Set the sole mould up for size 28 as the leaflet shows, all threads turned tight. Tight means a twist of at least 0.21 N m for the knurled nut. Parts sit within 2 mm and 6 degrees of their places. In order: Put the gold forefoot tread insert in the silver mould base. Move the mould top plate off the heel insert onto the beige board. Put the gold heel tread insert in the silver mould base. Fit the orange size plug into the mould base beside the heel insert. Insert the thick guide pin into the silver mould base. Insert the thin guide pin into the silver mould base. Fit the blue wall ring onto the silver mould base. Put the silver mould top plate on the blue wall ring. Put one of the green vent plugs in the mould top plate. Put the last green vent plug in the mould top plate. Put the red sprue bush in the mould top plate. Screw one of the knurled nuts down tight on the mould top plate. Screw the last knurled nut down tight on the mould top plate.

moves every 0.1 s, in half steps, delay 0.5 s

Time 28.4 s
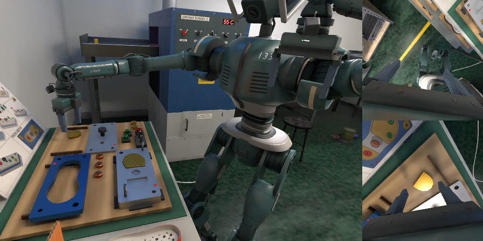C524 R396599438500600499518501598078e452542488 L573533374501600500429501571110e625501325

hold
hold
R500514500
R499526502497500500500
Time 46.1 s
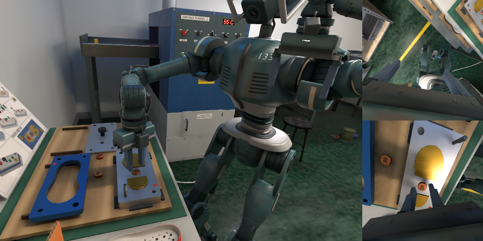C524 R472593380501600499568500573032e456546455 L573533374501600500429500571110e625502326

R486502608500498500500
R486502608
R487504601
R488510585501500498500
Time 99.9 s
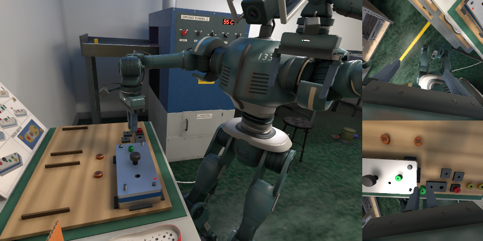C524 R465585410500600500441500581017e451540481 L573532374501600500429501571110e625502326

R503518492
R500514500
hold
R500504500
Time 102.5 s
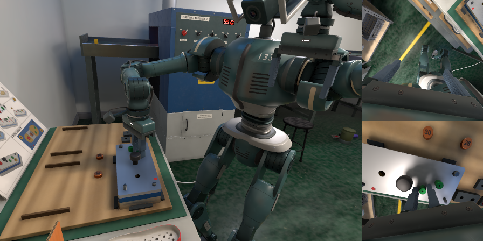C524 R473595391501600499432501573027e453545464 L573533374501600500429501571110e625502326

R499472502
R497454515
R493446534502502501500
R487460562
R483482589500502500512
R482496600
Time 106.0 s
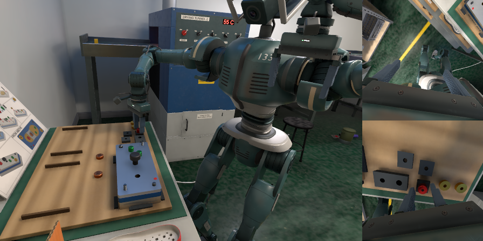C524 R461604450500600499436501577039e465534524 L573533374501600500429501571110e625502326

hold
R500500500
hold
hold
hold
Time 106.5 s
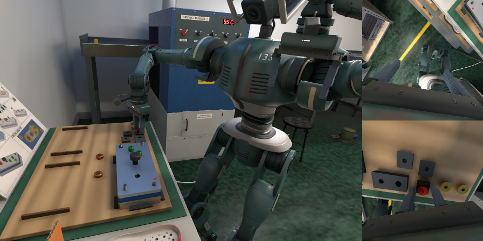C524 R461604450500600499436501577034e465534524 L573533374501600500429501571110e625502326

hold
R500484500
R500464497
R500436493
R503414482
R506408460500502500500e476494468
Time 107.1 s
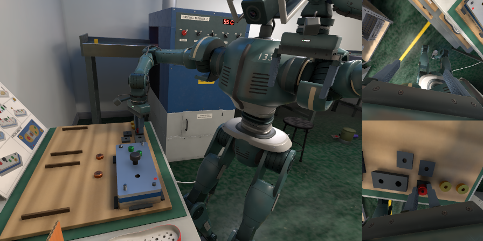C524 R461604450500600499436501577023e465534524 L573533374501600500429501571110e625502326

R512418435
R515446410
R518474395
R519492391499502502500
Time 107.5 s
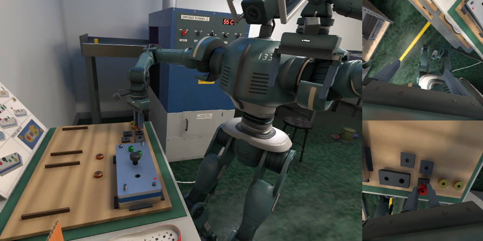C524 R461594449500600499436501577023e465532524 L573533374501600500429501571110e625502326

R520498389499502502500
R521500387
R520500386
R519500388
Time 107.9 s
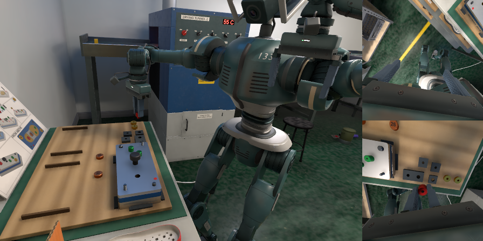C524 R464580434500600499436501577023e455535505 L573533374501600500429501571110e625502326

R519502388499502502500
R521502387
R520502386
R519510391
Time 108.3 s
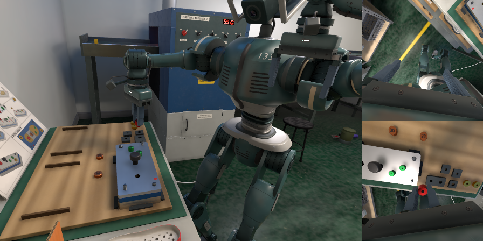C524 R469579410500600500437500578023e451538479 L573533374501600500429501571110e625501326

R518520400
R512536425497502500500
R505548455
R501544481
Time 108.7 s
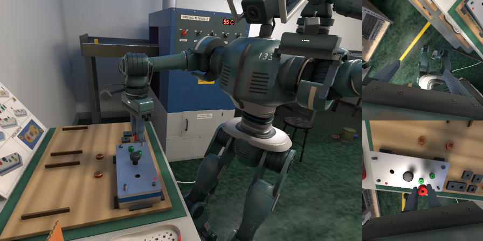C524 R473579386500600500438500578023e455538454 L573533374501600500429501571110e625501326

R499530494
R500516500
R500508500
hold
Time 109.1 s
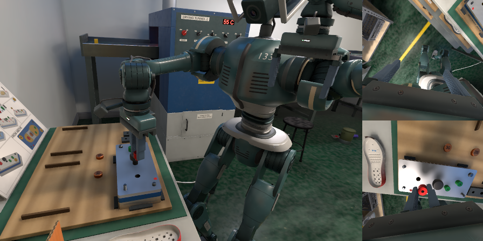C524 R476585367500600500439500579023e461540440 L573533373501600500429501571110e625501326

R499502502
hold
hold
hold
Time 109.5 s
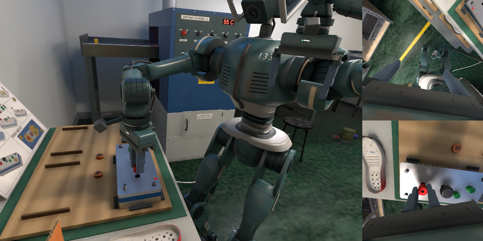C524 R477590366500600499439501579023e462542440 L573533374501600500429501571110e625502326

R500502500501500498500
R497506500
R499508502
R500508500
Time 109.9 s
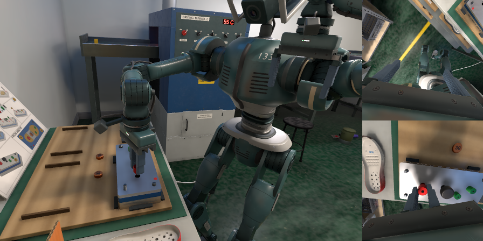C524 R476591366500600499439501579023e462542440 L573533374501600500429501571110e625502326

R500508500
R500508500
R500512500
R500514500
R500510500
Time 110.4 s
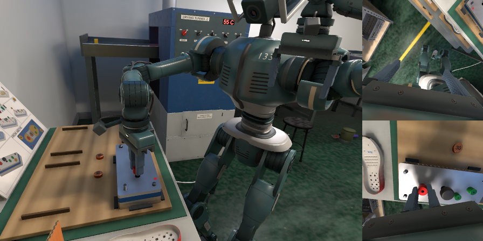C524 R476592366500600499439501579023e462543440 L573533374501600500429501571110e625502326

hold
hold
R500500500500500500510
hold
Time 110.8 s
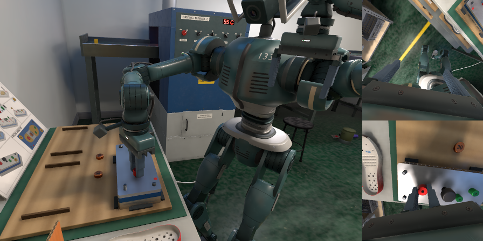C524 R476594366500600499439501579023e462544440 L573533374501600500429501571110e625502326

hold
hold
hold
hold
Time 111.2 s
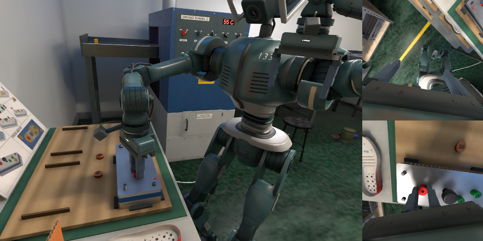C524 R476595366500600499439501579023e462544440 L573533374501600500429501571110e625502326

R500486500
R499468502
R496444512
R493432530500498500510
R485450563500496500500
R478478593501494498500
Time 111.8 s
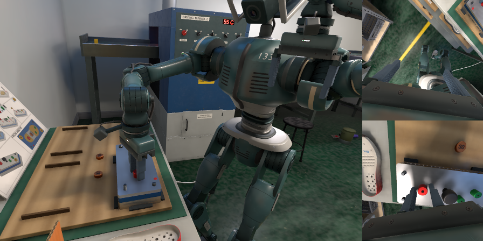C524 R476595366500600499439501579033e462544440 L573533374501600500429501571110e625502326

R474494609501492498500
R474500612500490500500
R474502612500490500500
R475500610501490498500
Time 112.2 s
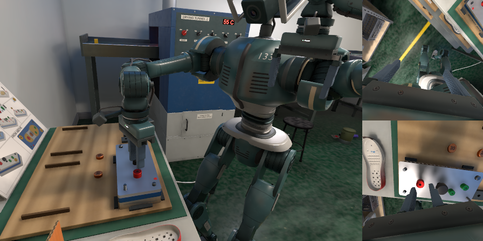C524 R475583370500600499438501578037e458539446 L573533374501600500429500571110e625502326

R475502610501490498500
R474502612501490498500
R474500609501490498500
R474500609502490501500
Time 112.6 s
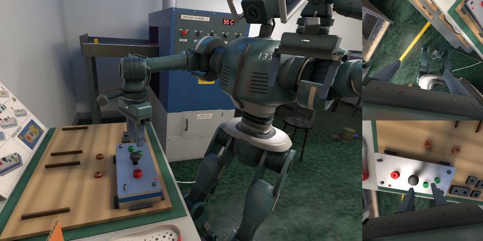C524 R470581393500600499433501574043e451539469 L573533374501600500429500571110e625502326

R474502609502490501500
R475502610501490498500
R476502609501490498500
R475508607500490500500
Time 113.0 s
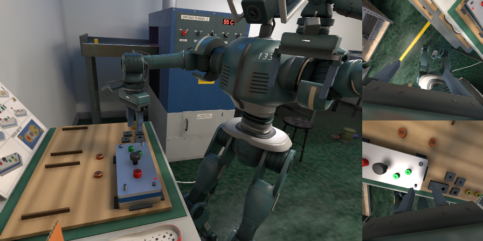C524 R464581417500600498428501569043e452537494 L573533374501600500429500571110e625502326

R476526599500492500500
R481548585500494500500
R487560557502494501500
R493560530
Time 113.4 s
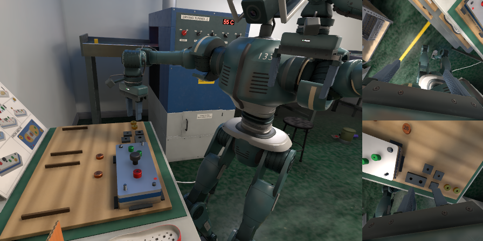C524 R459582440500600499423501564043e462532519 L573533374501600500429500571110e625502326

R497548510500498500500
R498530503500498500500
R500514500
R500508500
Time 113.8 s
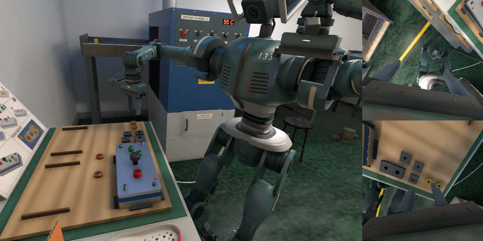C524 R454589460500600498419501559043e473526533 L573532374501600500429500571110e625502326

hold
hold
R501500498
hold
